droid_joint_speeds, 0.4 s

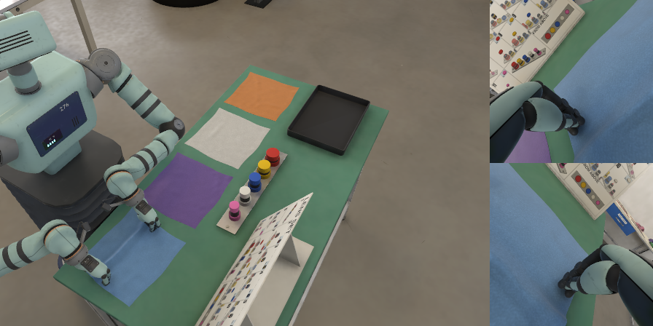R joints 10 46 -26 132 43 -97 80, 396 -235 12, 3 0 -100, 100 -4 3, 0, tips 11 45 103, 18 40 105, 3 38 105. L joints 51 18 -68 110 50 -120 122, 403 -29 12, 3 0 -100, -100 4 -3, 0, tips 12 -44 103, 18 -41 105, 3 -37 105. Torso joints 255. Base. Camera 996 -443 1103, -33 56 -76, 86 50 0

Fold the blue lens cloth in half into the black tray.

[0.02, 0.00, 0.05, 0.07, 0.11, -0.14, 0.06, 1.00, -0.011, -0.085, 0.039, 0.006, 0.063, 0.028, -0.002, 0.042, 0.016, 0.02, -0.01, 0.06, 0.04, 0.08, -0.09, -0.01, 1.00, -0.010, 0.083, 0.040, 0.007, -0.057, 0.026, -0.004, -0.038, 0.015, 0.000, 0.000, 0.000, 0.000]
